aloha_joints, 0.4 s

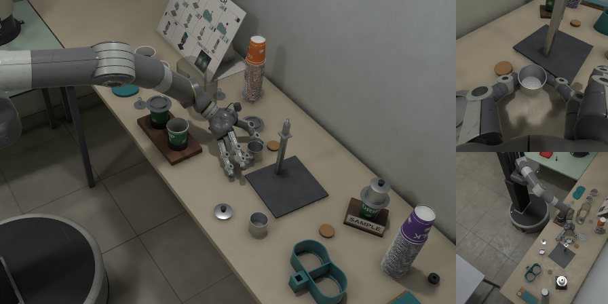R joints 34 80 37 76 70 -74 60, 789 -320 42, 43 -73 -53, -86 -51 1, 50, tips 0 -38 176, 30 119 162, 0 35 178, -30 122 159. Torso joints 789. Base. Camera 2 -1152 1217, 44 53 -73, 81 -58 6
[0.599, 1.402, 0.642, 1.324, 1.224, -1.292, 1.047, 0.33, 0.000, -0.038, 0.176, 0.030, 0.119, 0.162, 0.000, 0.035, 0.178, -0.030, 0.122, 0.159, 0.789, 0.000, 0.000, 0.000]

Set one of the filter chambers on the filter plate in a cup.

[0.650, 1.259, 0.687, 1.545, 1.218, -1.328, 1.076, 0.23, 0.000, -0.033, 0.175, 0.030, 0.114, 0.165, 0.000, 0.028, 0.176, -0.030, 0.109, 0.169, 0.789, 0.000, 0.000, 0.000]
